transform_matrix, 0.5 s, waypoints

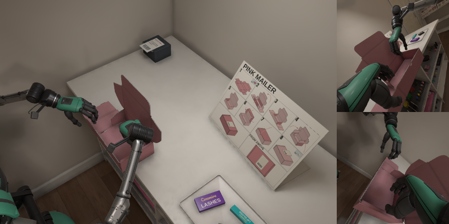R 561 -83 901, 7 8 -99, 10 99 8, 39, tips 15 20 124, 21 74 126, 4 74 125, -13 74 122, -27 76 110. L 475 114 900, 25 -26 -93, -71 60 -36, 59, tips 15 -10 124, 21 -84 126, 4 -84 125, -12 -85 121, -27 -86 109. Base. Camera 287 -713 1820, 39 54 -75, 79 -61 -2
right matrix: -0.992 0.105 0.070 0.561 0.110 0.991 0.077 -0.083 -0.061 0.085 -0.995 0.901; gripper: 0.039; thumb: 0.015 0.020 0.124; index: 0.021 0.074 0.126; middle: 0.004 0.074 0.125; ring: -0.013 0.074 0.122; little: -0.027 0.076 0.110
left matrix: -0.654 -0.713 0.253 0.475 -0.756 0.599 -0.264 0.114 0.037 -0.364 -0.931 0.900; gripper: 0.059; thumb: 0.015 -0.010 0.124; index: 0.021 -0.084 0.126; middle: 0.004 -0.084 0.125; ring: -0.012 -0.085 0.121; little: -0.027 -0.086 0.109
base: 0.000 0.000 0.000

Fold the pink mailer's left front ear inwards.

right matrix: -0.989 0.107 0.105 0.568 0.106 0.994 -0.011 -0.046 -0.106 0.000 -0.994 0.846; gripper: 0.052; thumb: 0.015 0.014 0.124; index: 0.021 0.080 0.126; middle: 0.004 0.080 0.125; ring: -0.013 0.081 0.122; little: -0.027 0.083 0.110
left matrix: -0.842 -0.445 0.306 0.477 -0.540 0.680 -0.496 0.142 0.012 -0.583 -0.812 0.898; gripper: 0.057; thumb: 0.015 -0.011 0.124; index: 0.021 -0.082 0.126; middle: 0.004 -0.082 0.125; ring: -0.012 -0.084 0.121; little: -0.027 -0.085 0.109
